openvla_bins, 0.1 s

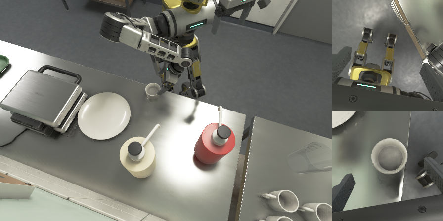R -28 -138 928, -51 36 78, 2 -90 43, 110. L 226 -311 692, -2 44 90, -90 39 -21, 110. Camera 1758, 2 -44 -90

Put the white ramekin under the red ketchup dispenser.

127 128 128 128 129 130 255 128 128 128 128 128 128 255
